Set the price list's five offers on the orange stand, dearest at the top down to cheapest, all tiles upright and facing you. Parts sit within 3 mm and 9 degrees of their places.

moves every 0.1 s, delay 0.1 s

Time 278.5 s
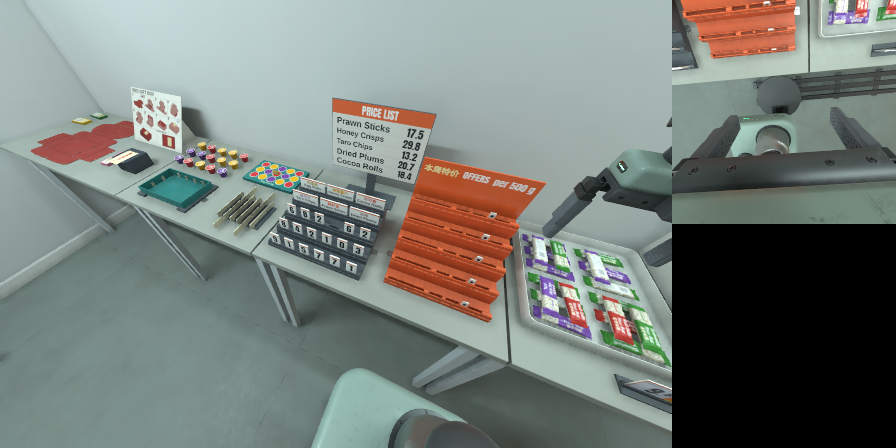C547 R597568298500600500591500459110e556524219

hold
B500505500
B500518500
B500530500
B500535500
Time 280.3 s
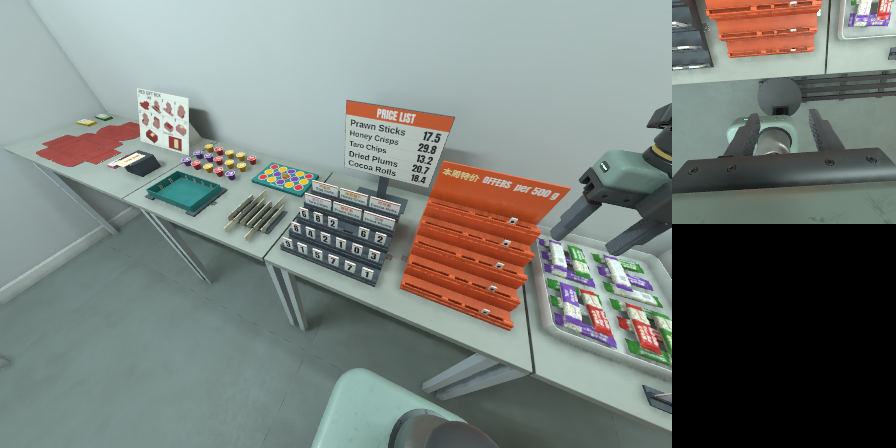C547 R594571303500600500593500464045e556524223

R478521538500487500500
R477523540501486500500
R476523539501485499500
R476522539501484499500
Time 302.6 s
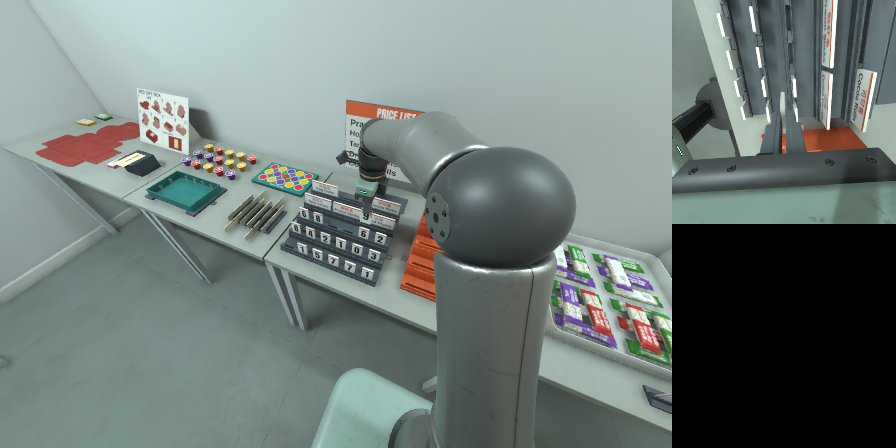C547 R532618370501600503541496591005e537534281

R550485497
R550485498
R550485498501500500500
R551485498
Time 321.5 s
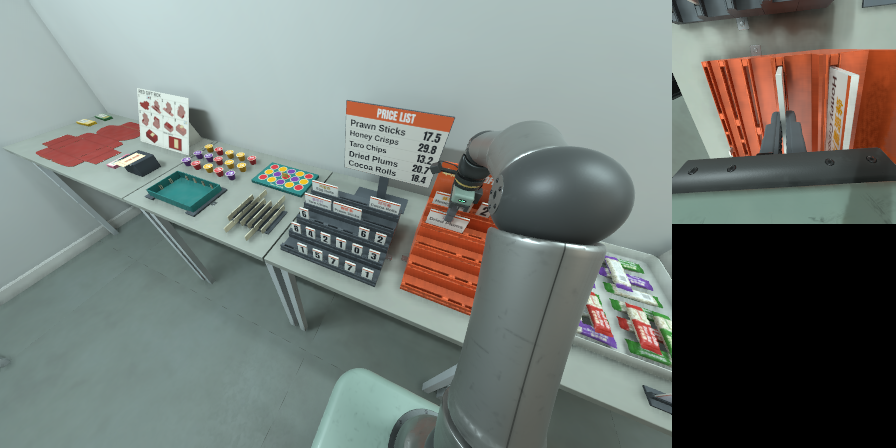C547 R589629369500600500541500591005e556539291

hold
R500500500
R500501500
R500501500500500500517
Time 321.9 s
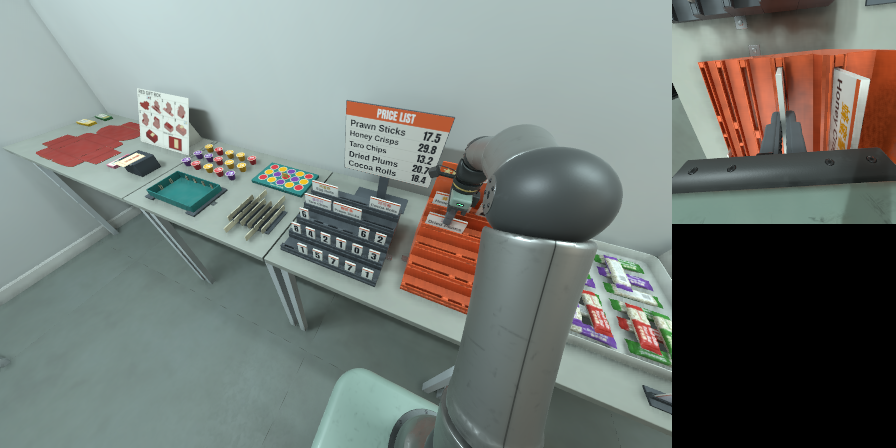C547 R589630369500600500541500591005e555540291

hold
hold
hold
R500499500
R499490500
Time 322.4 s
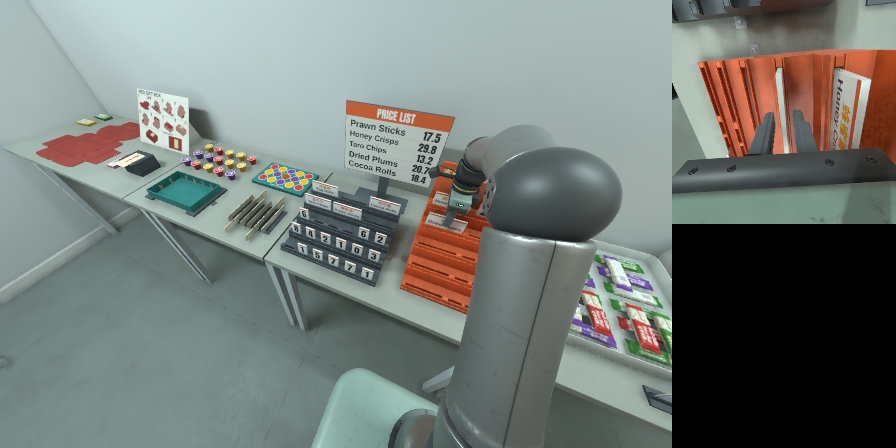C547 R589630369500600500541500591022e555540291

R498480500
R486475500
R471477501
R458489502
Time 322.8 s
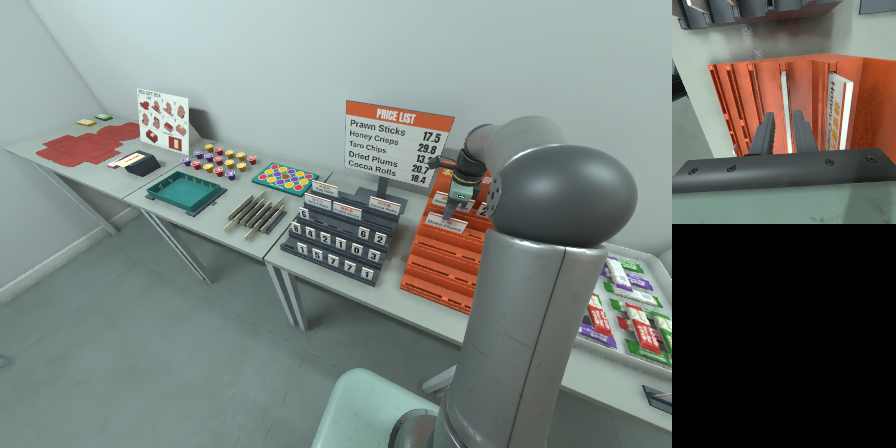C547 R582620369500600500541500591022e553537287

R452503502
R451513502
R451517501
R453521501
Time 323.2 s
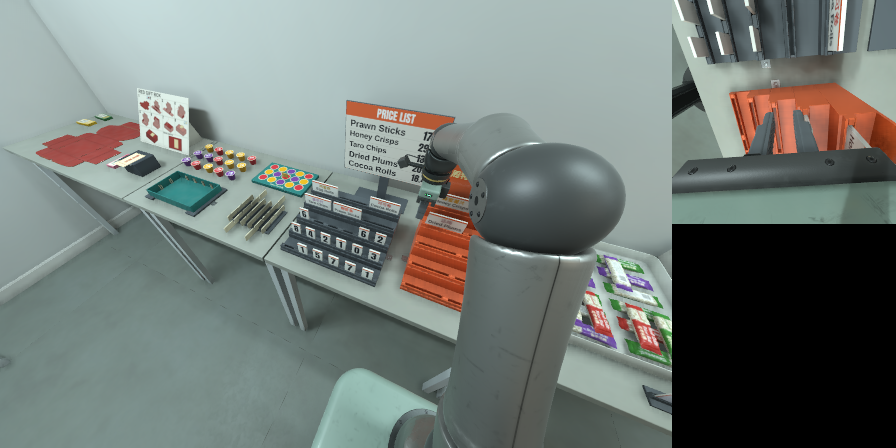C547 R561624370500600500541500591022e546536286

R456526501
R461533502e482508510
R468539502
R479539501
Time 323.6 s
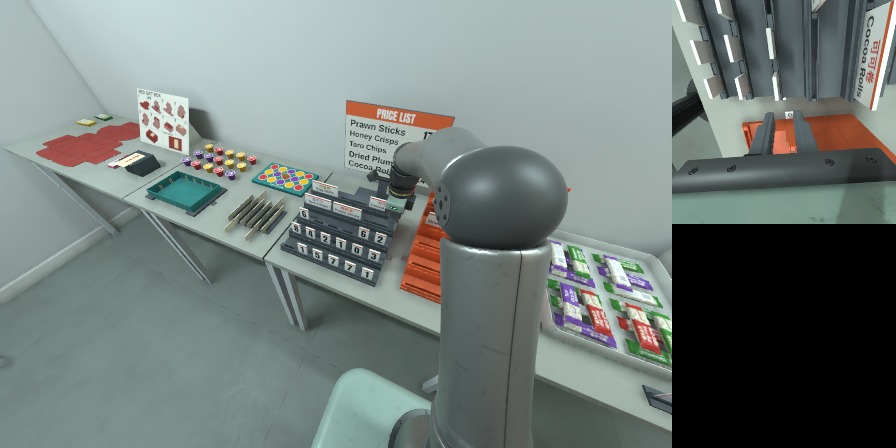C547 R544638370500600500541500591022e538539290

R489534500
R496526499
R499517500
R500509500
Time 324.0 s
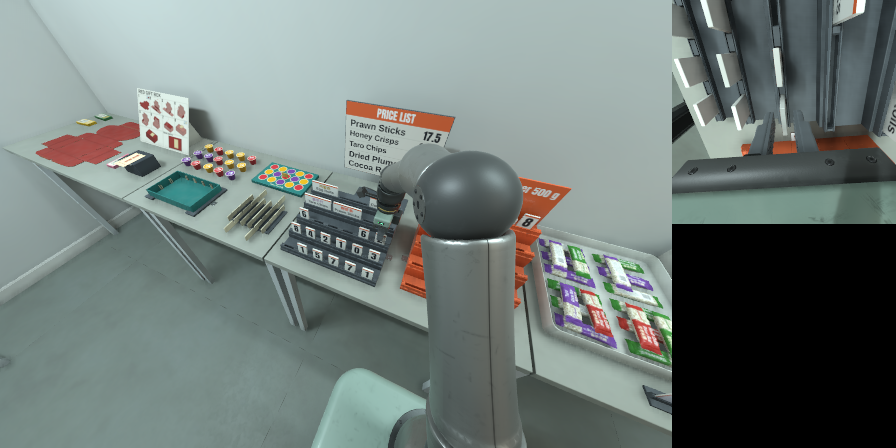C547 R541650370500600500541500591022e537543295

hold
hold
R500499500500500500478
hold
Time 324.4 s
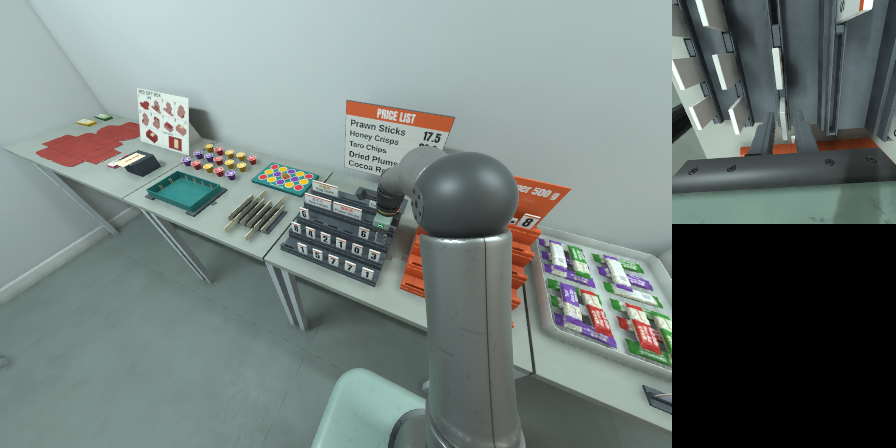C547 R541651370500600500541500591020e537543295

R500500500
hold
hold
R500492500
R501481500
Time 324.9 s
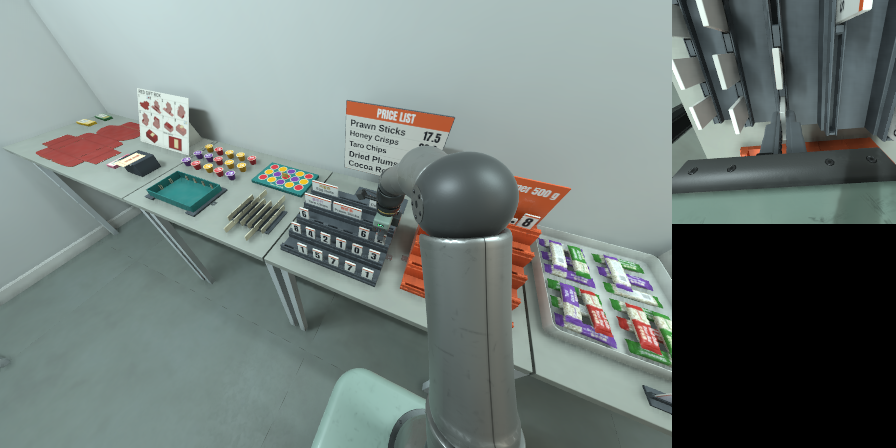C547 R541651370500600500541500591005e537542294

R511472498
R523468496
R533466495
R540467494
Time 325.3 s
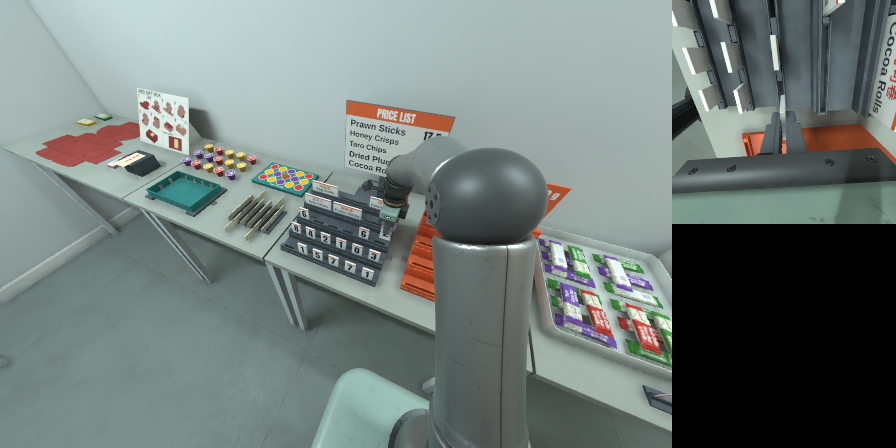C547 R547638369500600500541500591005e541537288

R544470493
R546471492e513493489
R545471492e512495491
R545472493e513496493
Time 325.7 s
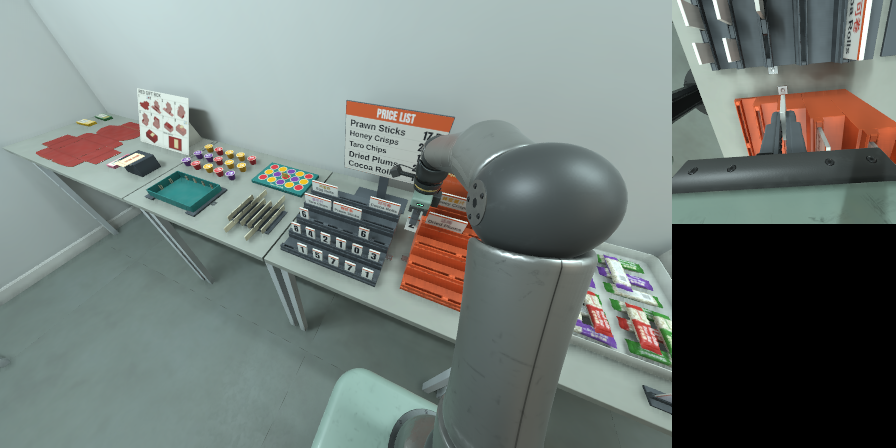C547 R567624366500600500541500591005e548534283

R547472493
R547473492
R547477492
R549482492
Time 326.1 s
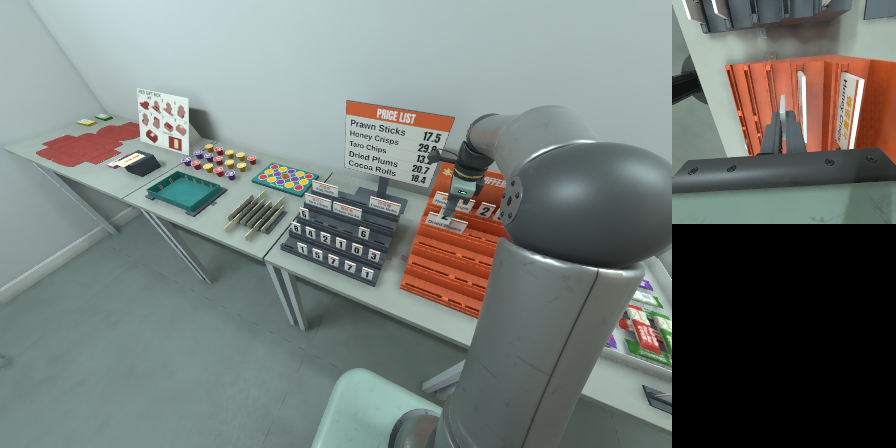C547 R587612363500600500541500591005e555534282

R549497492
R545513493
R532525495
R517531497
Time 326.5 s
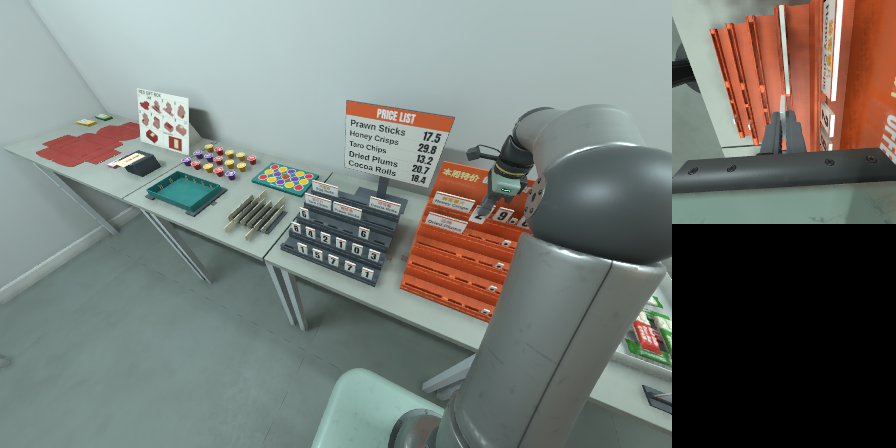C547 R608613360500600500541500591005e562536285

R506527499
R501518500
R500509500
hold
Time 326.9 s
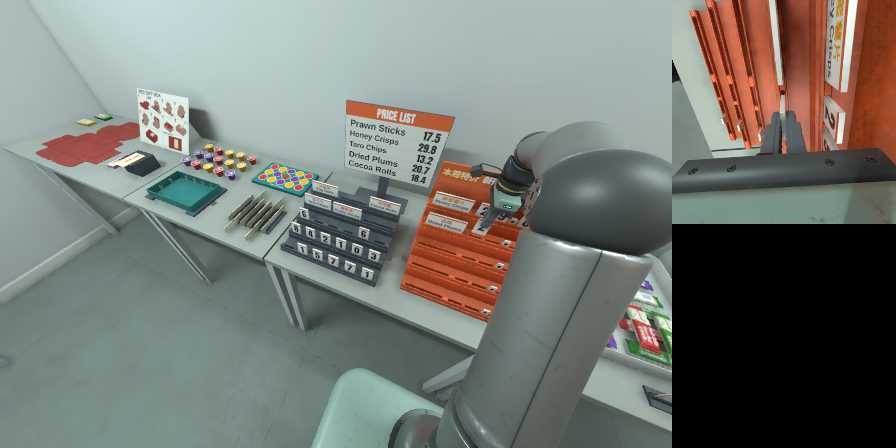C547 R610623359500600500541500591005e563538287

hold
hold
R500504500e497502503
R500509500
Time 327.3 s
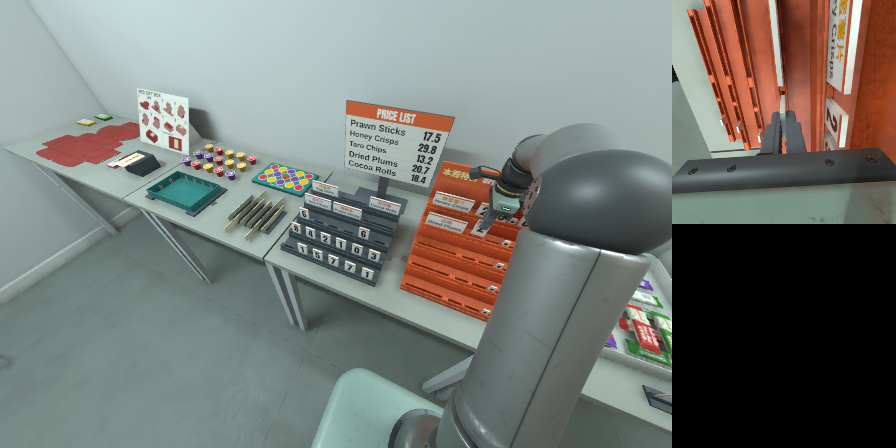C547 R610624359500600500541500591005e563538288

R499513501
R500513500
R500509500
hold
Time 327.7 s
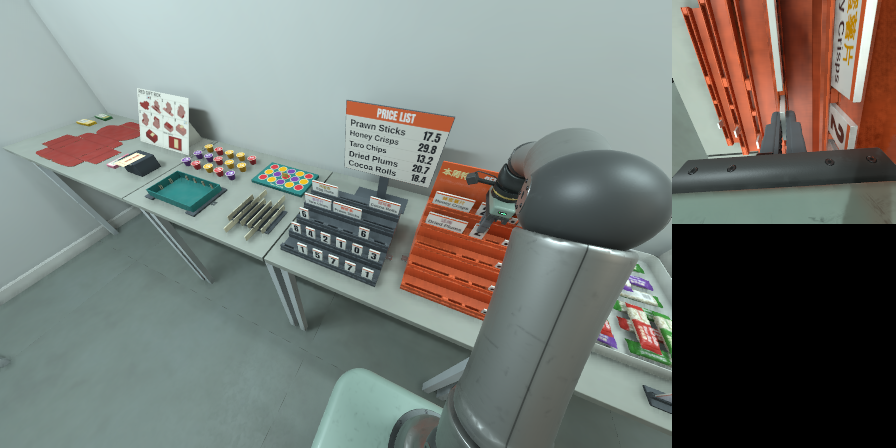C547 R610629359500600500541500591005e563539289

hold
R500500500500500500517
hold
hold
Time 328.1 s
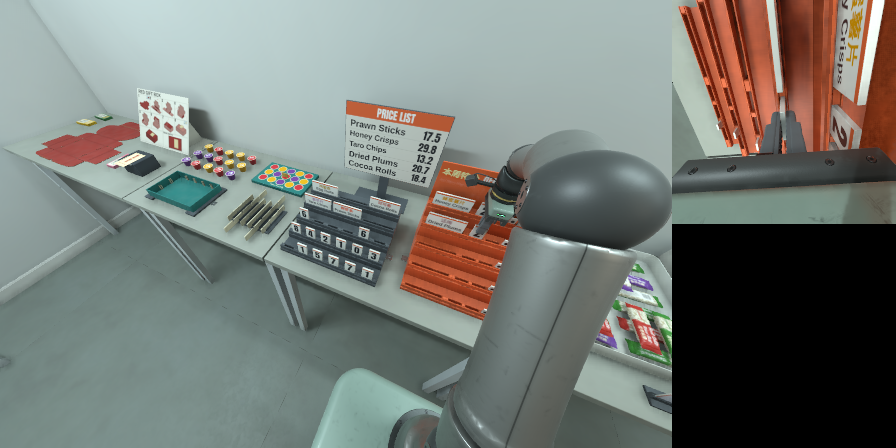C547 R610629359500600500541500591020e563539289

hold
R500498500
R499488500
R496478500
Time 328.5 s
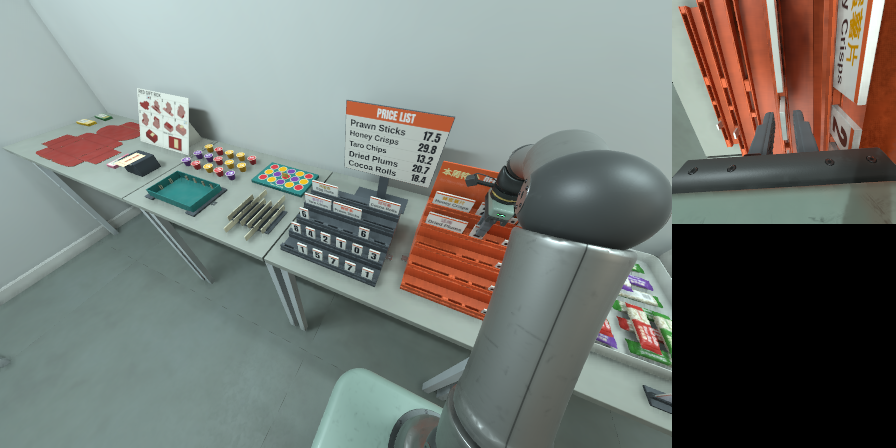C547 R610627359500600500541500591022e563539288

R482475501
R466478502
R455490502
R450504501
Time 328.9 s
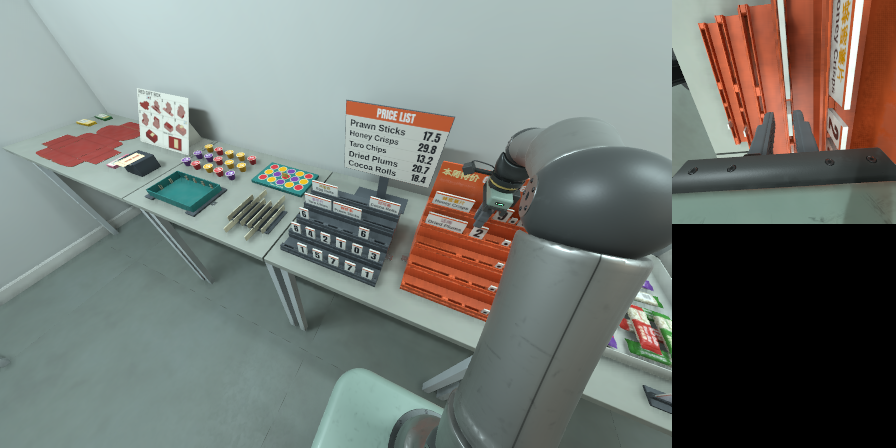C547 R600619360500600500541500591022e557535283

R448512502
R448515502
R449516502
R450516502e482499499
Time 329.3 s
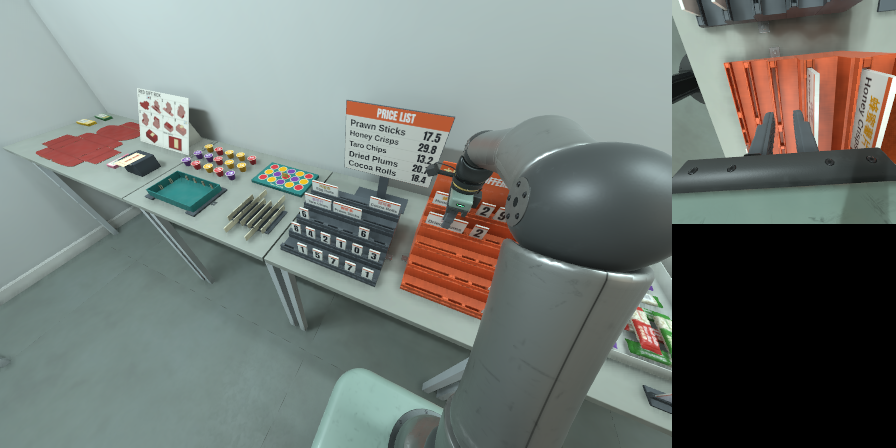C547 R577624361500600500541500591022e550533280

R449516502
R449517502
R450517502
R449516502
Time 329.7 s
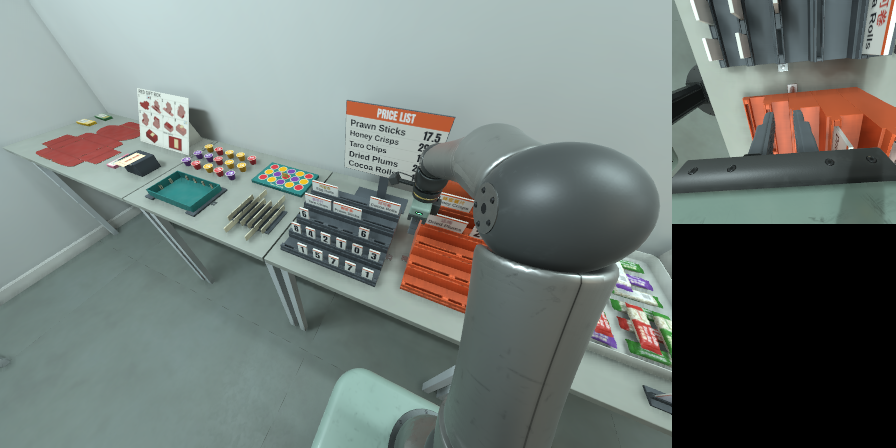C547 R555632361500600500541500591022e542533281

R449518502
R450520502
R454524502
R458529502e479511513
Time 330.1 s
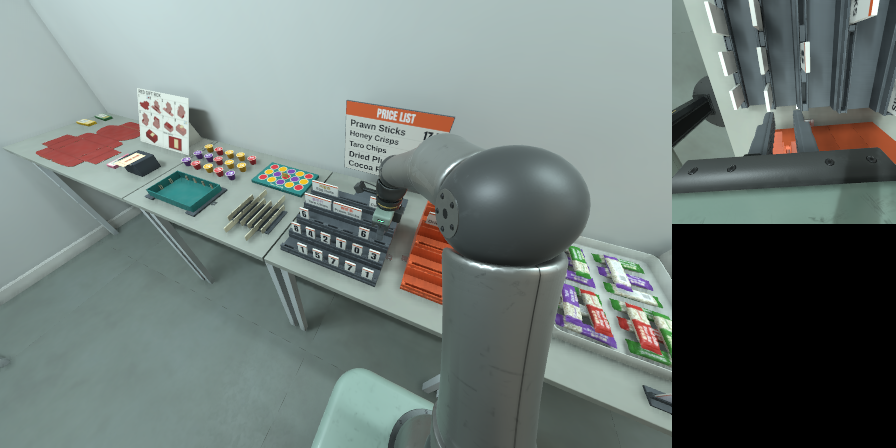C547 R532640362500600500541500591022e535536285

R470531501e481512514
R482530500
R493523500
R497516500
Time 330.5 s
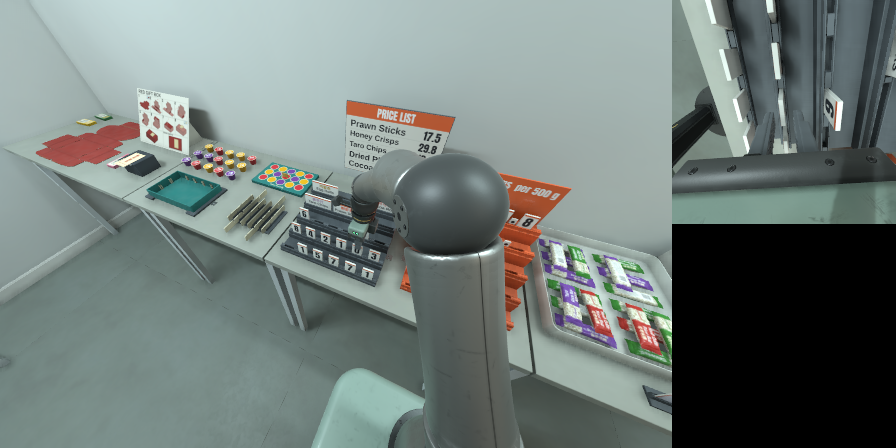C547 R521653362500600500541500591022e529541290

R500507500
hold
R500500500
hold
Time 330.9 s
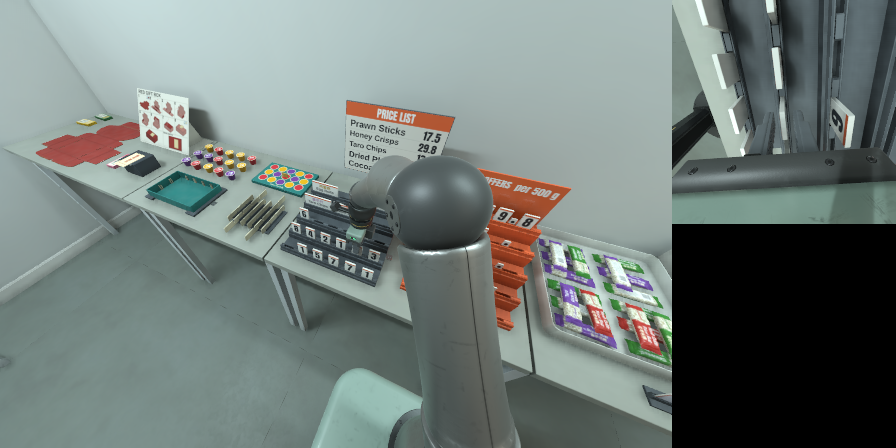C547 R521656362500600500541500591022e529542291

R500500500500500500478
hold
hold
hold
R500498500
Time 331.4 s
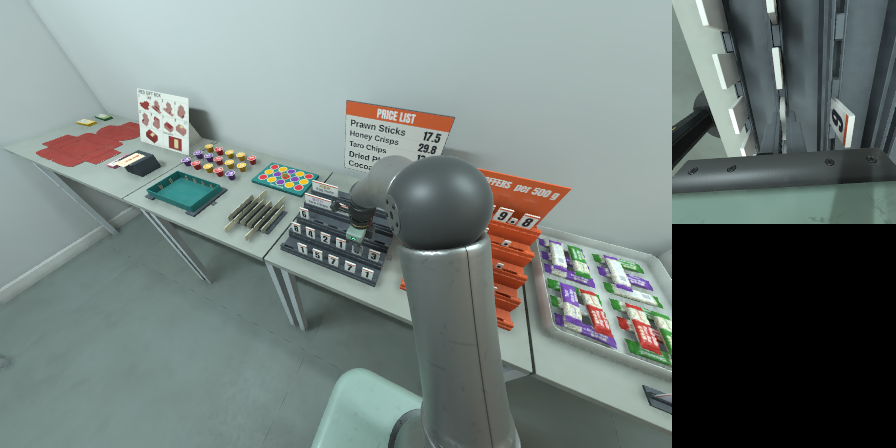C547 R521656362500600500541500591005e529542291

R500490500
R501479500
R505467500
R511460499
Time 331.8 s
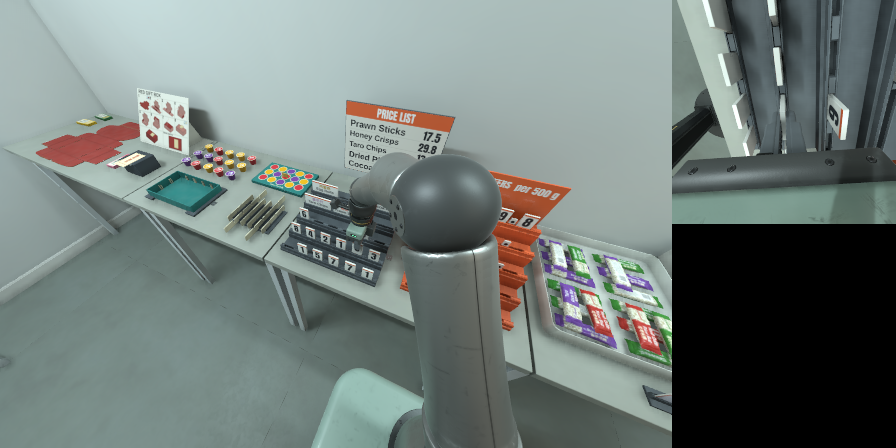C547 R522647362500600500541500591005e531539287

R524461498
R536466497
R545474496
R550480496
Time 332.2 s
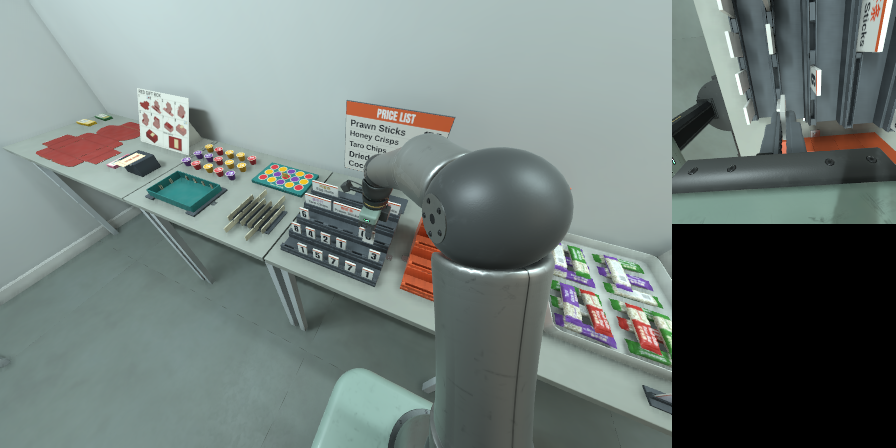C547 R533633361500600500541500591005e538533280

R551483496
R551484496
R551484495e512497495
R551483496
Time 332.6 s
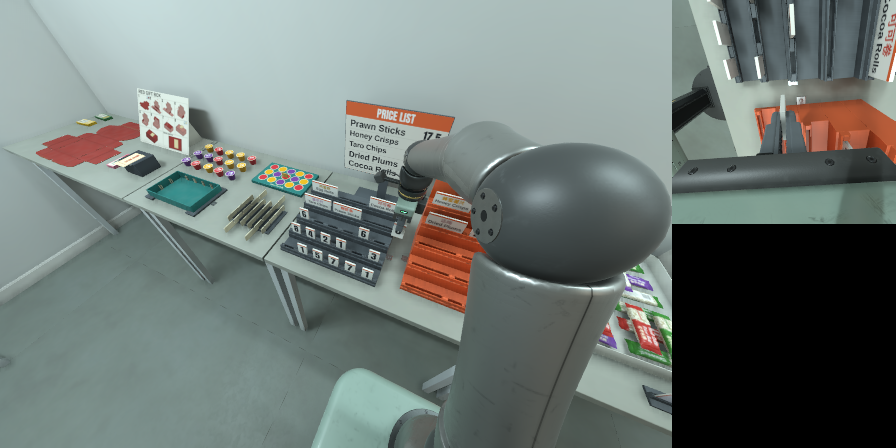C547 R556626360500600500541500591005e545531277

R551482496
R552483496
R551483496
R550484496
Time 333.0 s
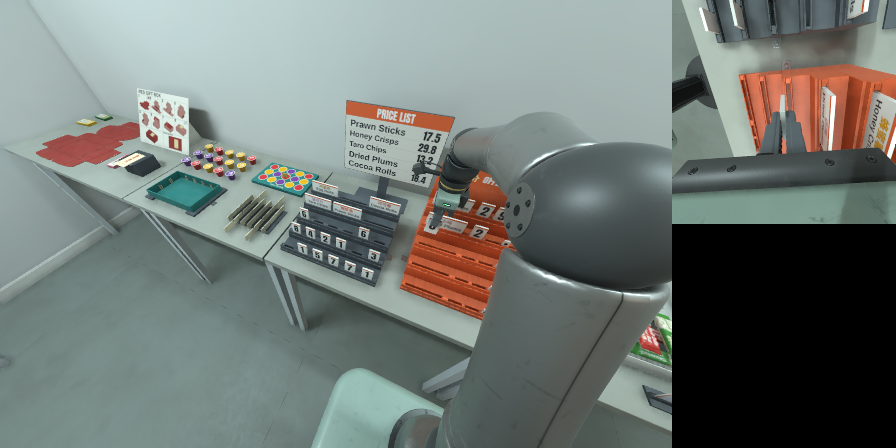C547 R581617358500600500541500591005e551531277

R550483496
R551483496
R551483495
R551487496
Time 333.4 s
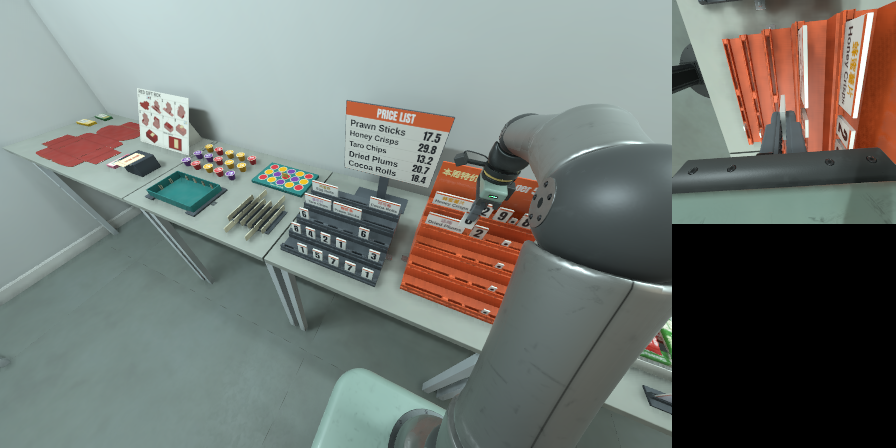C547 R604610356500600500541500591005e559533280

R547502496e516510514
R539520497
R524530499
R511532499
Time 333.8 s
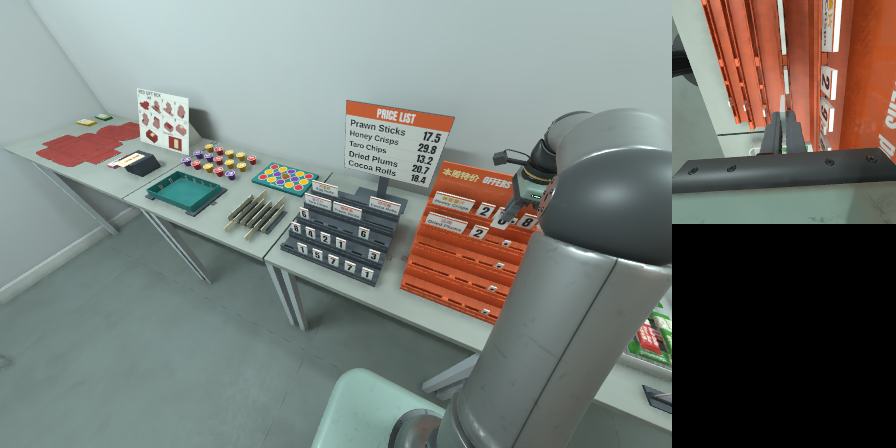C547 R620614355500600500541500591005e566537286

R503525499
R501516500
R500508500
hold
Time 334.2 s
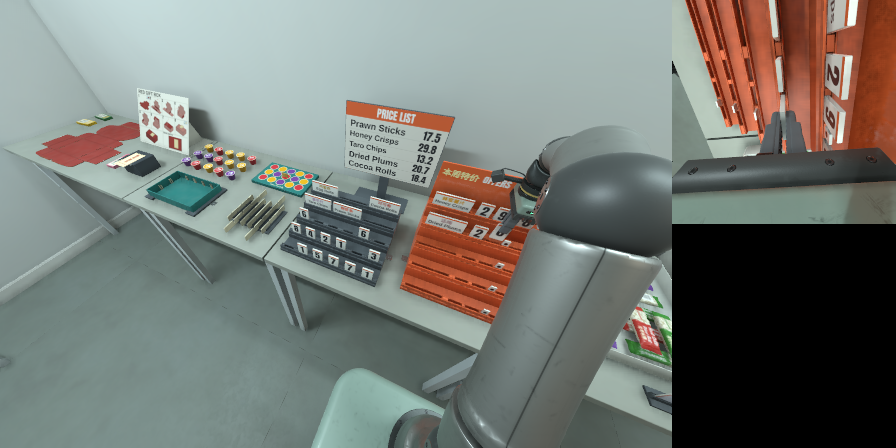C547 R621624354500600500541500591005e567539287

hold
hold
R500504500
R499508500
R499513500
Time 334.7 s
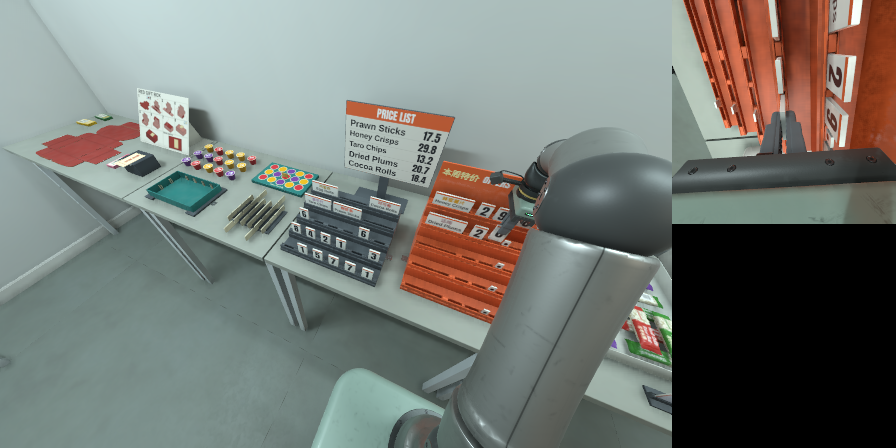C547 R621625354500600500541500591005e567539288

R500514500
R501509500
R500503500
hold
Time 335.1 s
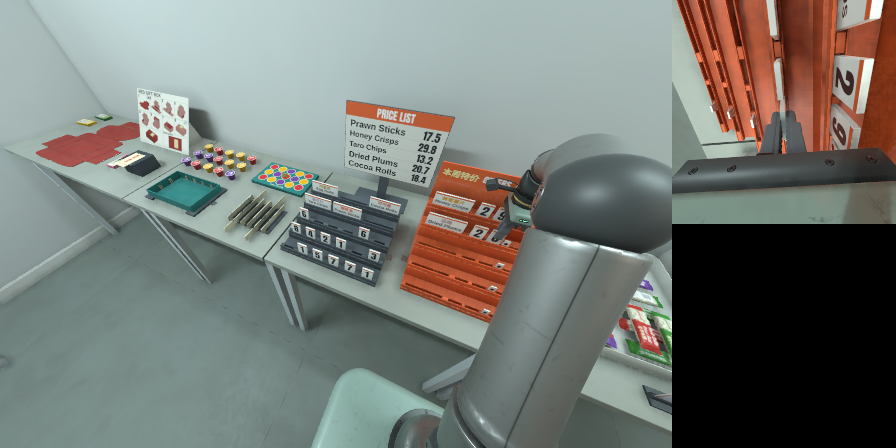C547 R621629354500600500541500591005e567540289

hold
R500500500500500500517
hold
hold
hold
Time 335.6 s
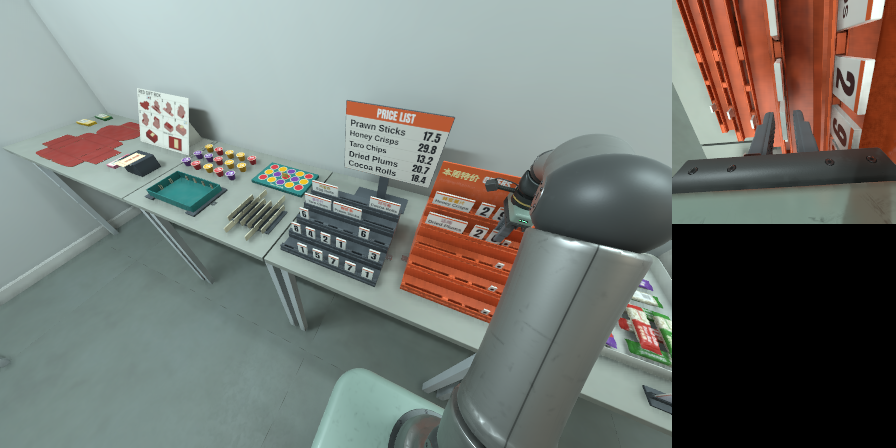C547 R621629354500600500541500591022e567540289

R500498500
R499488500
R496478500
R483474500
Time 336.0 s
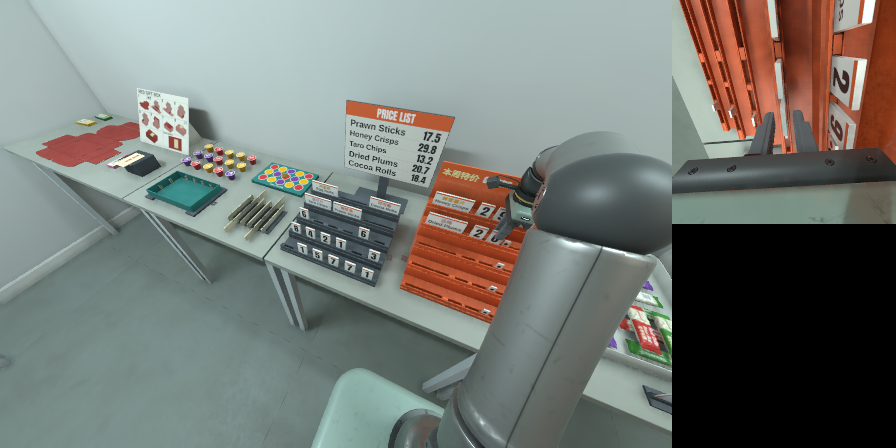C547 R620624355500600500541500591022e566539287

R468477500
R456486500
R451497500e477489486
R449505501
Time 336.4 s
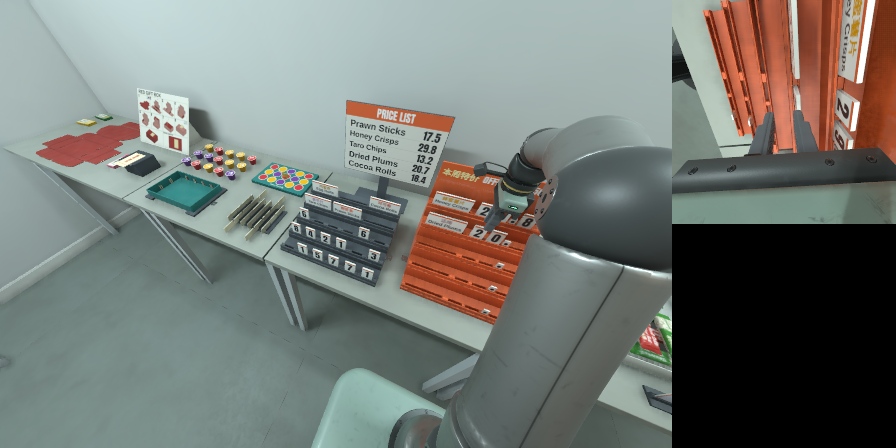C547 R603618354500600500541500591022e558533280

R448509501
R449511500
R450513500
R450514500
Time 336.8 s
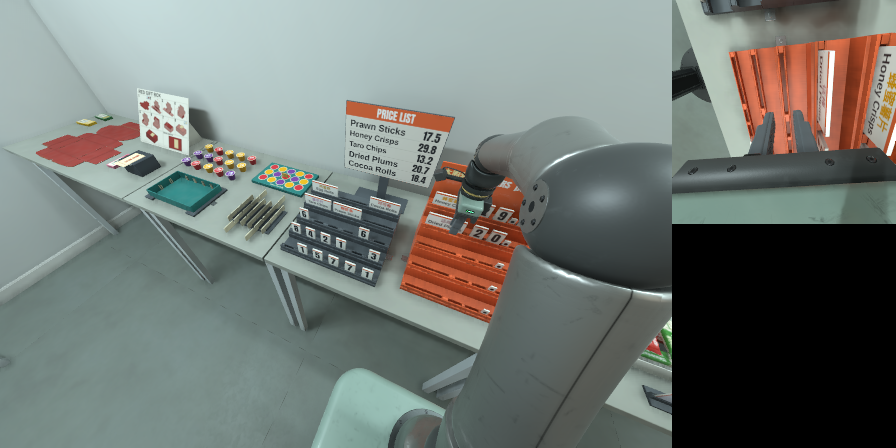C547 R580623354500600500541500591022e551531276

R450514500
R450514500
R450514501
R450514500
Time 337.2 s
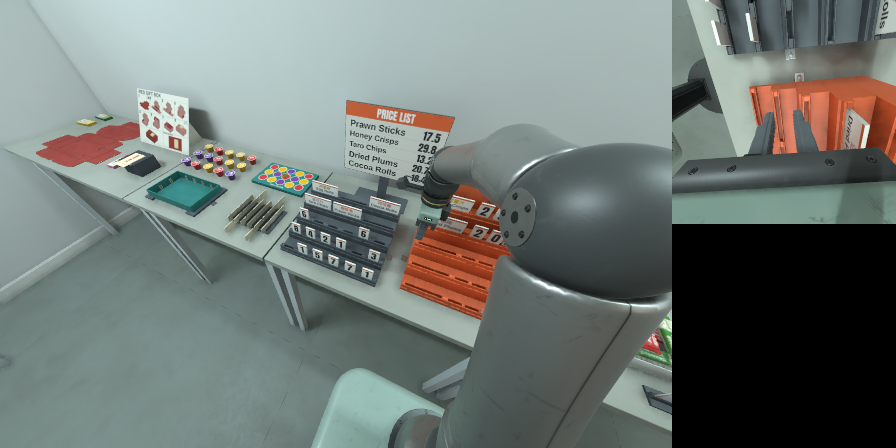C547 R558629354500600500541500591022e545530275

R450514500
R450514500e482504504
R450514500
R450515501
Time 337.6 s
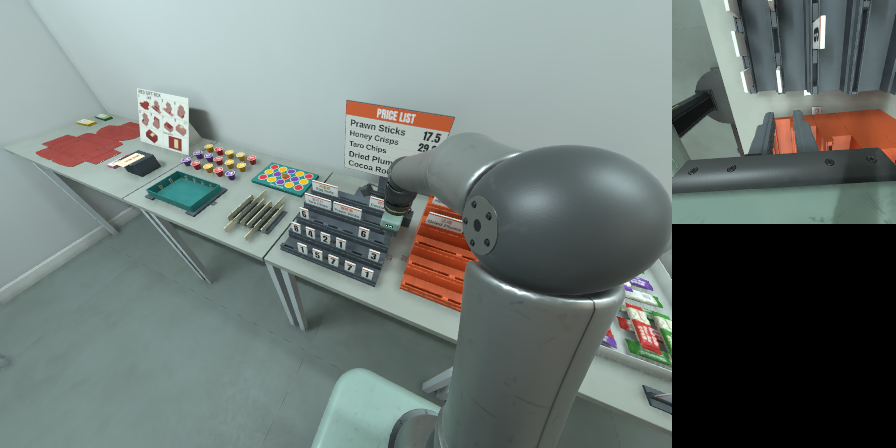C547 R536635354500600500541500591022e538531276

R452517501
R452519501
R452521500
R455525500
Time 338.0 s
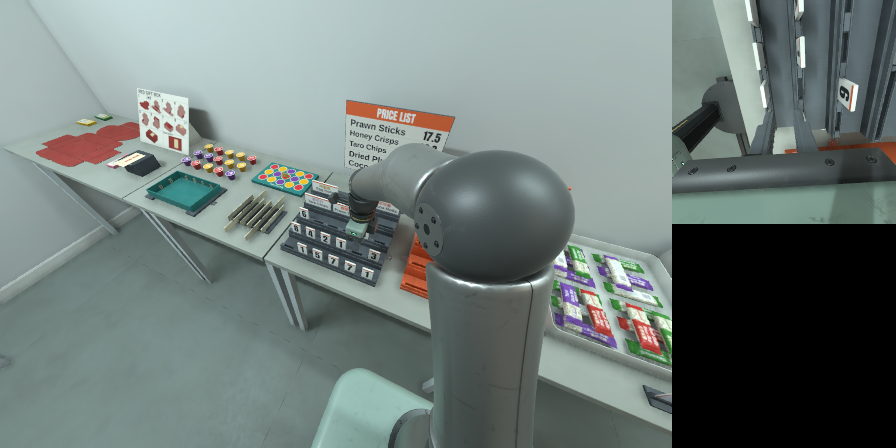C547 R515644354500600500541500591022e530535281

R460529500
R471531500
R483529500e484513513
R492522500
